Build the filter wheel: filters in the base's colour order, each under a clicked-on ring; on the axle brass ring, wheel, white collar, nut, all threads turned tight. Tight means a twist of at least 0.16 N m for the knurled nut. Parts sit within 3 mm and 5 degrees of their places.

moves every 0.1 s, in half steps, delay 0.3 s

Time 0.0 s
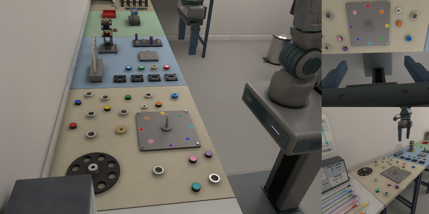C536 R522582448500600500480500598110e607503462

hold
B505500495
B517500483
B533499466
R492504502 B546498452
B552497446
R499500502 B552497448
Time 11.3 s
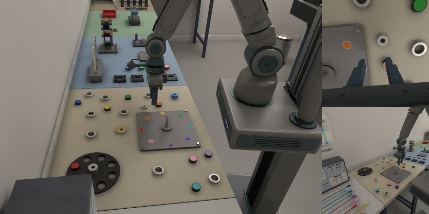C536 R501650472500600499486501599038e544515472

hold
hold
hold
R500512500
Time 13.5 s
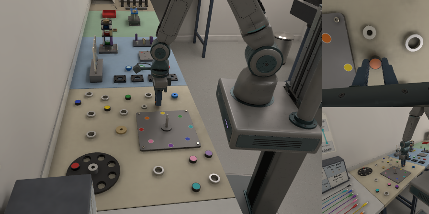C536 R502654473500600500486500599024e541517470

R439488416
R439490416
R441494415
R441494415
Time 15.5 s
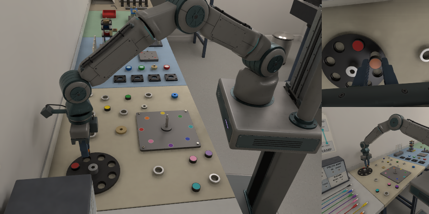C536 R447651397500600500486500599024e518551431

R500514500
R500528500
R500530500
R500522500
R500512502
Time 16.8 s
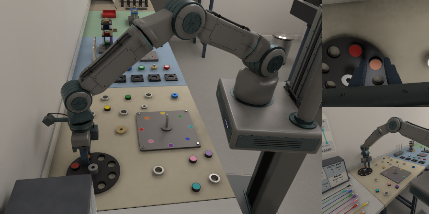C536 R447658397500600501486499599030e516555430

R500482502
R502466510
R504464542
R506474579498500500507
R504482598
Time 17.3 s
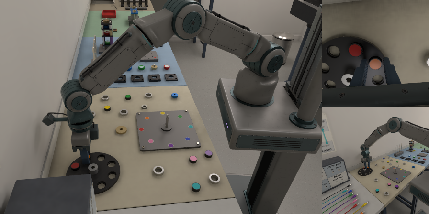C536 R447657397500600501486499599030e516554430

R507488601
R507494599
R507496601
R507498601
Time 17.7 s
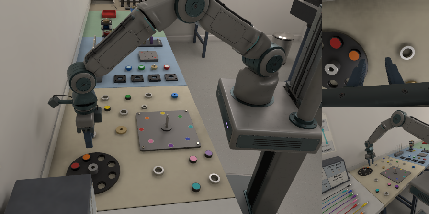C536 R448650414499600499486500599037e519543442

R507498601
R507502601
R507504599
R506506595
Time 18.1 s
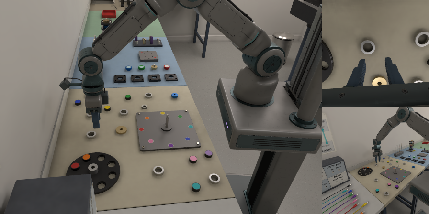C536 R450650434499600499486500599037e519539451

R506508587
R506510568
R503512547
R502510524
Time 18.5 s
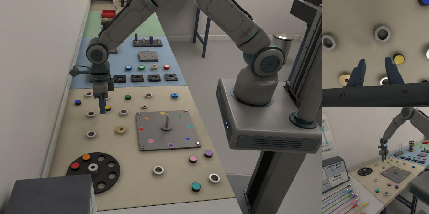C536 R451650455500600499486500599037e520536462

R500506508
R500504502
hold
hold
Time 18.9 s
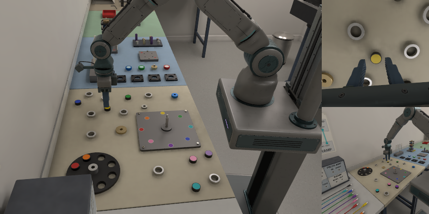C536 R452653466500600500486500599037e519537468

hold
hold
R500512500
R502524500
R502526500
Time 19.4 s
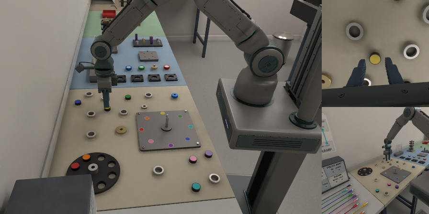C536 R452653466500600500486500599037e519537468

R500518500
R500508500
hold
R500500500500500500463
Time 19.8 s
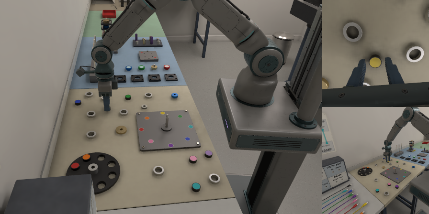C536 R453658466500600500486500599037e518539468

hold
hold
hold
hold
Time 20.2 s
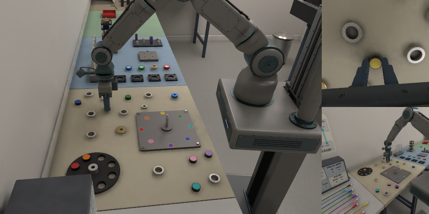C536 R453658466500600500486500599024e517539468

hold
R502486489
R502472475
R505468441
R508474410
R510480393
R511484391
